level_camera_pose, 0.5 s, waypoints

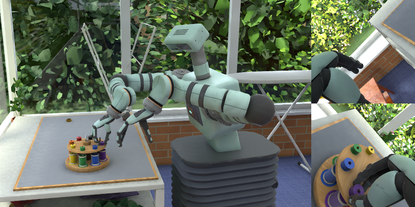R -215 528 1406, 0 100 0, -99 0 -15, 13, tips 13 25 105, 21 50 105, 5 50 105. L -65 422 1128, 0 100 0, 97 0 23, 81, tips 13 10 103, 18 -89 104, 3 -90 105. Base. Camera 634, 0 25 97, 100 0 0
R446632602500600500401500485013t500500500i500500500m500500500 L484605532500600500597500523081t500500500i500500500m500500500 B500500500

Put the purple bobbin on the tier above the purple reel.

R446632602500600500401500485018t500497500i500503500m500502500
